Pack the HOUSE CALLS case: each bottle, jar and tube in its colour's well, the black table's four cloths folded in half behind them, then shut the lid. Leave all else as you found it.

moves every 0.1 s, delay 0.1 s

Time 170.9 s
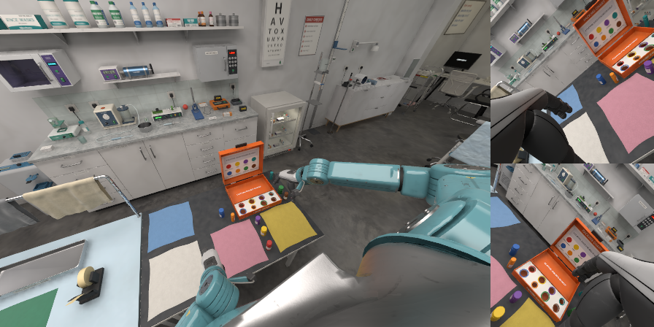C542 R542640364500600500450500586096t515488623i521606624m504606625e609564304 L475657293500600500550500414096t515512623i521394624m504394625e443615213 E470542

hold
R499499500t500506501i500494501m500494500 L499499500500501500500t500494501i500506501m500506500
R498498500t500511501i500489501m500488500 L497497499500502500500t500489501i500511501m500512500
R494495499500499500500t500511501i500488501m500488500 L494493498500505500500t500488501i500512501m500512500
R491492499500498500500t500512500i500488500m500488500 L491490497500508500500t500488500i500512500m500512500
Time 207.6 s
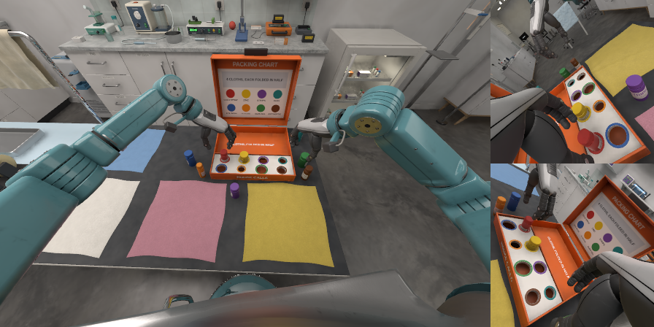C552 R543593336500600500453500588053t515513624i521581626m504581625e611574279 L474603351500600499401499489054t515488624i521419625m504419625e417561290 E492552

L457501501501498500500
L457501501501498500500
L459503500500498500500
L470507501
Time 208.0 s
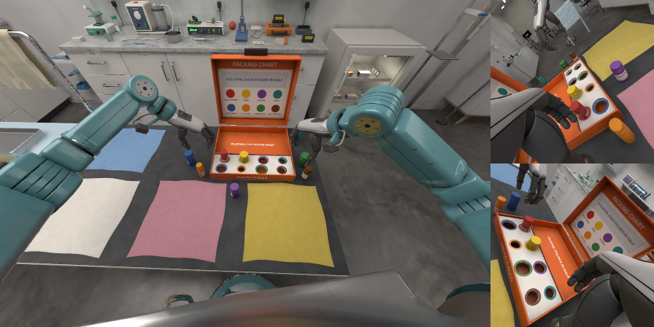C552 R543593336500600500453500588053t515513624i521581626m504581625e611574279 L456603351500600500401500486054t515488624i521419625m504419625e407562285 E492552

L482511501500499500500
L492511500
L497509500
L500505500
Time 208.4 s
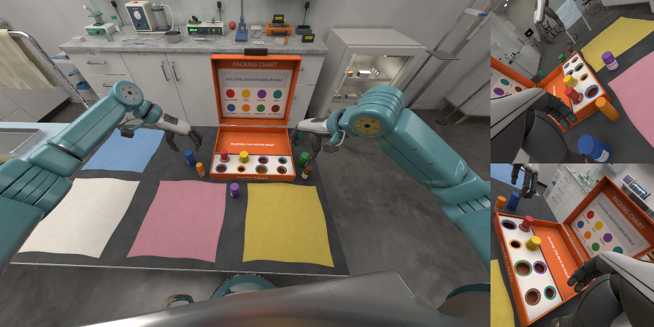C552 R543593336500600500453500588053t515513624i521581626m504581625e611574279 L447607351500600500401500484054t515488624i521419625m504419625e404563283 E492552

hold
hold
hold
L500506500
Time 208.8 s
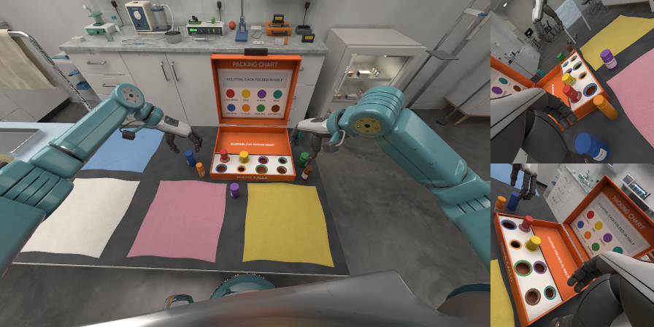C552 R543593336500600500453500588053t515513624i521581626m504581625e611574279 L446608351500600500401500484054t515488624i521419625m504419625e404563283 E492552

L500512501
L500515501
L500513500
L500509499501500500500
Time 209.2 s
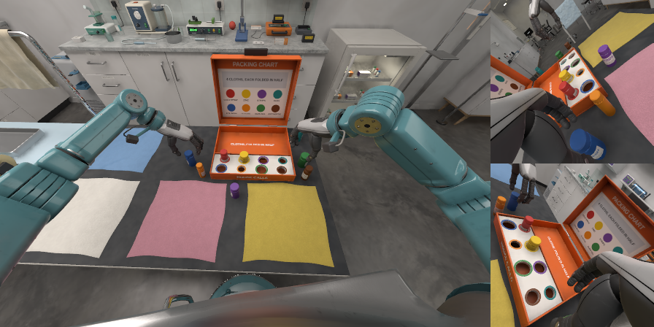C552 R543593336500600500453500588053t515513624i521581626m504581625e611574279 L447613352500600500401500484054t515488624i521419625m504419625e406565283 E492552

hold
hold
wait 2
Lt500496500i500503500m500503500
Lt500494500i500505500m500505500
